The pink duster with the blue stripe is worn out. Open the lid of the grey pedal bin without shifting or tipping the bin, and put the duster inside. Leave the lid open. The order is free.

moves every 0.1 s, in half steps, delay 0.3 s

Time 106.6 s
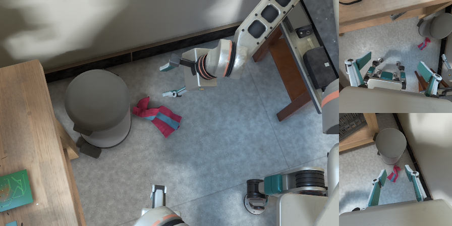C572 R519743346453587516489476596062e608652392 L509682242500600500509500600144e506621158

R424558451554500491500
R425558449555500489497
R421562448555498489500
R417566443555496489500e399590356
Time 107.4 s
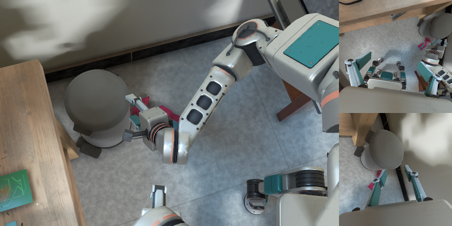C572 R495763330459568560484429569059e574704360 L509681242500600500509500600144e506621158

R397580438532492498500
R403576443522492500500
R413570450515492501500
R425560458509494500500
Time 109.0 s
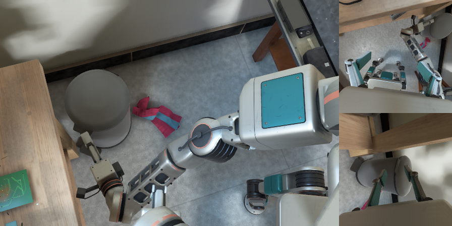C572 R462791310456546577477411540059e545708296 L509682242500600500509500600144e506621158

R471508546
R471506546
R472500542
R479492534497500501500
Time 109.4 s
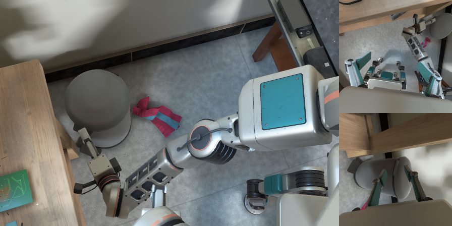C572 R459791314456546577477411540059e545707295 L509681242500600500509500600144e506621158

R484482523
R493478514495500502500
R497474510491500505500e492494601
R499468511488500507500
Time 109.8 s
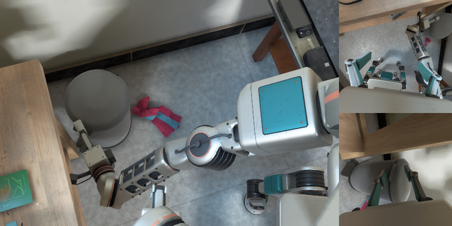C572 R455791321456546577477411540059e543705291 L509681242500600500509500600144e506621158

R501466512486500506500
R504460515481502506500
R505452518478504509500
R506436523472506511500
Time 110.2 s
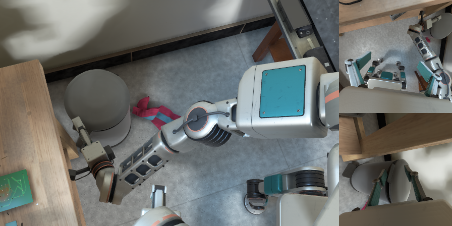C572 R455787322455549574479413545060e542705305 L509681242500600500509500600144e506621158

R509422531467508513500e521472629
R513410542462512513500e528464637
R517400551460514514500e534456635
R521396562459518511500
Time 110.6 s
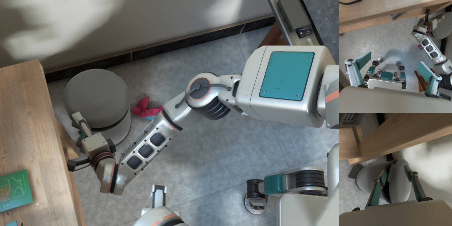C572 R455780323454557568484419557060e543703322 L509682242500600500509500600144e506621158

R524394570458520508489
R528394579457524506500
R532398585459526502471
R539402593461528498500e551438599
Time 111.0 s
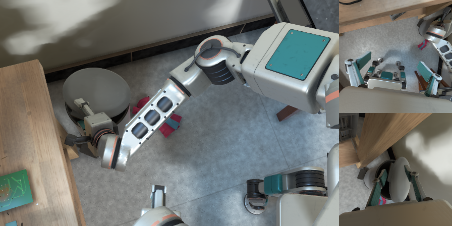C572 R458765330455569557493434575060e548696343 L509681242500600500509500600144e506621158

R542408604462528495475e552432593
R547418612466526492500e555430587
R550428621471524490500
R551440623478520489500
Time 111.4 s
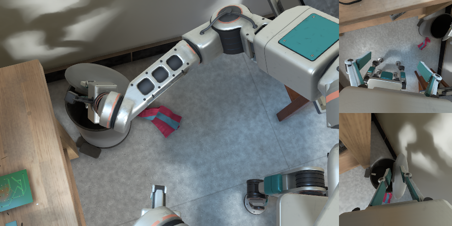C572 R463750343461580545504452588027e556688360 L509682242500600500509500600144e506621158

R550454625483516489500
R543470611490512493500
R537482596494508495500
R527492571
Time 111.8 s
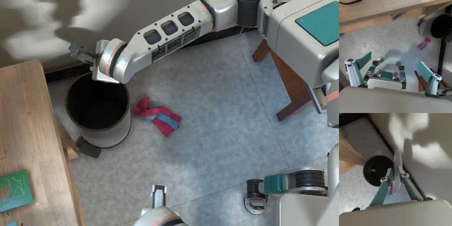C572 R471739361470588536513466593020e565678373 L509682242500600500509500600144e506621158

R521496553
R514498531
hold
hold
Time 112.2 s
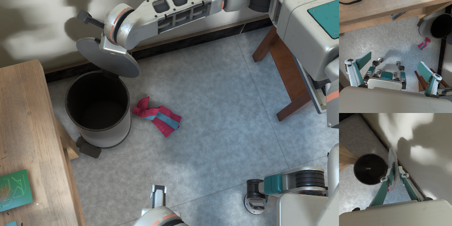C572 R476736375474590534517469594020e573673380 L509682242500600500509500600144e506621158

R499500502
hold
hold
R511474496
R526452488
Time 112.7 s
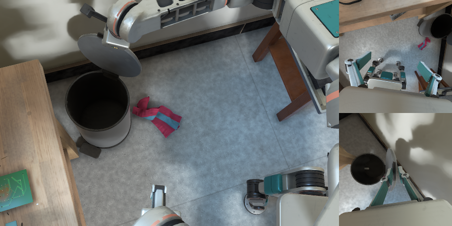C572 R478736378474590534517469594020e575672381 L509682242500600500509500600144e506621158

R554444471
R580460455500502500500
R597506443499508502500
R603550441499514502503
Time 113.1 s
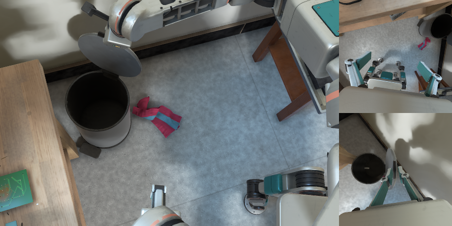C572 R480732378474590534517469594020e576671382 L509682242500600500509500600144e506621158

R600586442500520504500e542508510
R595606447503524508511e532522503
R590614453506528510500e522536495
R586620458509530513514e515550487
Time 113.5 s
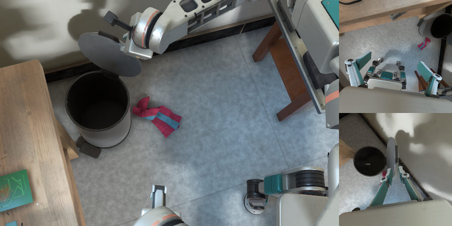C572 R494732369474590535521469593023e584667386 L509682242500600500509500600144e506621158

R581624462509530513500
R579628463509530513517
R577630467505526513500
R574632467501524512519
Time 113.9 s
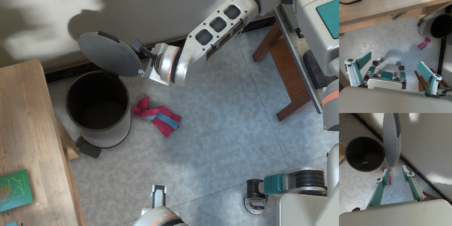C572 R508750362475587542536468587046e588672385 L509682242500600500509500600144e506621158

R572634471495518511500
R571634470488514510517e524546478
R571636470483508507500e528536485
R569636469479504507514e528528489
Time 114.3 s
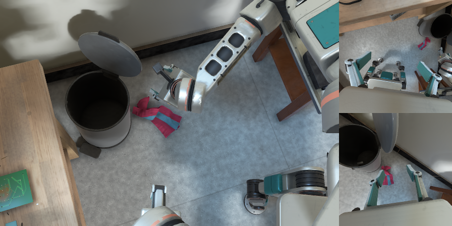C572 R520770357476584548551468580077e590683381 L509682242500600500509500600144e506621158

R569636469473500505500
R568638471471498504508
R565636472470496501500
R563638471470498501500
